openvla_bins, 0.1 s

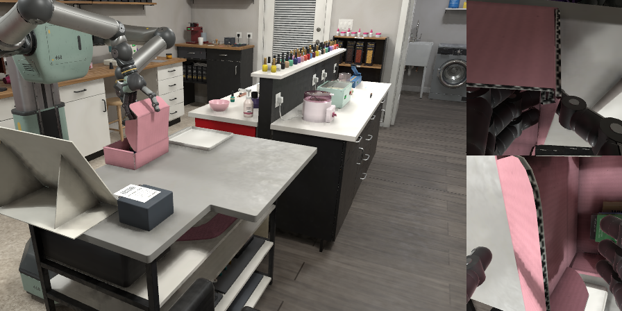R -339 -168 1482, 32 93 19, -85 19 49, 98, tips 0 -59 145, 23 57 147, 0 57 147, -23 57 147. L -358 -73 1679, 47 88 9, 44 -32 84, 3, tips 0 12 144, 23 -9 146, 0 -9 146, -23 -9 146. Base. Camera 588, 1 -93 -36

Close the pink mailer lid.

128 135 134 128 128 128 201 128 128 128 128 128 128 128 128 128 128 128 128 128 128 128 128 128 128 0 128 128 128 128 128 128 128 128 128 128 128 128 128 128 128
